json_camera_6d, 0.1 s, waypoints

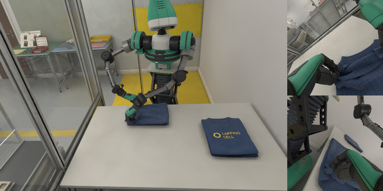R -65 80 1644, 33 82 46, 93 -19 -32, 0, tips 12 50 120, 23 54 125, 3 59 127, -13 50 122, -27 52 109. L -89 189 1480, 14 84 53, 99 -12 -6, 0, tips 19 -43 123, 23 -57 126, 5 -56 126, -13 -49 122, -28 -51 109. Base. Camera 977, -8 -84 -53
{"right": {"position": [-0.065, 0.080, 1.644], "rotation": [0.173, -0.536, 0.826, 0.929, -0.190, -0.318], "gripper": 0.000, "thumb": [0.012, 0.050, 0.120], "index": [0.023, 0.054, 0.125], "middle": [0.003, 0.059, 0.127], "ring": [-0.013, 0.050, 0.122], "little": [-0.027, 0.052, 0.109]}, "left": {"position": [-0.089, 0.189, 1.480], "rotation": [-0.015, -0.532, 0.846, 0.991, -0.123, -0.060], "gripper": 0.000, "thumb": [0.019, -0.043, 0.123], "index": [0.023, -0.057, 0.126], "middle": [0.005, -0.056, 0.126], "ring": [-0.013, -0.049, 0.122], "little": [-0.028, -0.051, 0.109]}, "base": [0.000, 0.000, 0.000]}

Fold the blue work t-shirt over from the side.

{"right": {"position": [-0.067, 0.083, 1.645], "rotation": [0.165, -0.533, 0.830, 0.927, -0.204, -0.315], "gripper": 0.000, "thumb": [0.020, 0.073, 0.106], "index": [0.019, 0.036, 0.117], "middle": [0.005, 0.044, 0.120], "ring": [-0.013, 0.049, 0.122], "little": [-0.028, 0.053, 0.109]}, "left": {"position": [-0.091, 0.192, 1.481], "rotation": [-0.016, -0.530, 0.848, 0.991, -0.121, -0.057], "gripper": 0.000, "thumb": [0.021, -0.074, 0.106], "index": [0.019, -0.034, 0.116], "middle": [0.005, -0.045, 0.120], "ring": [-0.012, -0.050, 0.122], "little": [-0.028, -0.051, 0.109]}, "base": [0.000, 0.000, 0.000]}
